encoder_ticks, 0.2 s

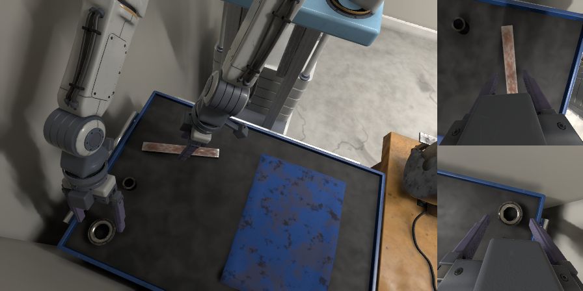R joints 0 73 49 7 35 -13, 968 -169 45, 40 7 -91, 14 -99 -1, 80. L joints -23 53 96 41 24 -87, 734 -79 39, 10 -33 -94, -96 -29 0, 50. Torso joints 886. Camera 981 62 629, -43 -9 -90, -35 93 7
2049,2874,2607,2125,2445,1904,80,1784,2648,3135,2514,2317,1062,50,886

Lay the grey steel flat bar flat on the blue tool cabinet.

2050,2888,2592,2141,2436,1866,80,1784,2647,3137,2514,2316,1062,50,886
